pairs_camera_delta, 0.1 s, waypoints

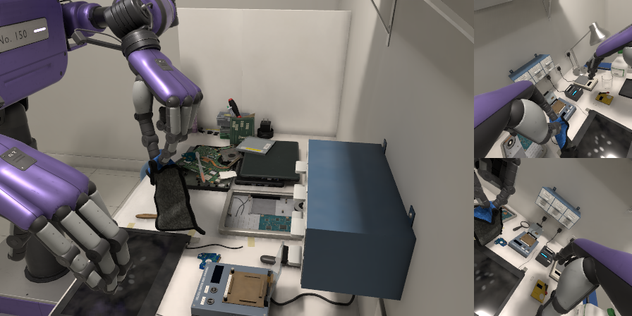R -297 174 684, 0 89 46, 99 8 -15, 168, tips 26 -19 216, 37 182 218, 7 183 219, -22 184 213, -49 181 180. L -184 -10 920, -11 95 30, -82 -25 51, 0, tips 28 -70 215, 28 -100 217, 11 -79 110, -18 -75 98, -39 -74 89. Camera 725, 0 -89 -46

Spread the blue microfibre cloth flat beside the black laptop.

R: position x=-1 y=+0 z=-1 rotation rx=-0.1 ry=+0.0 rz=-0.2 thumb thumb_x=+0 thumb_y=+0 thumb_z=+0 index index_x=+0 index_y=+0 index_z=+0 middle middle_x=+0 middle_y=+0 middle_z=+0 ring ring_x=+0 ring_y=+0 ring_z=+0 little little_x=+0 little_y=+0 little_z=+0 | L: position x=+34 y=-21 z=+21 rotation rx=+3.0 ry=+0.8 rz=-1.4 grip=+1 thumb thumb_x=-1 thumb_y=-5 thumb_z=-1 index index_x=+0 index_y=+6 index_z=-2 middle middle_x=+0 middle_y=+0 middle_z=+0 ring ring_x=-1 ring_y=+0 ring_z=+0 little little_x=+1 little_y=+0 little_z=+0
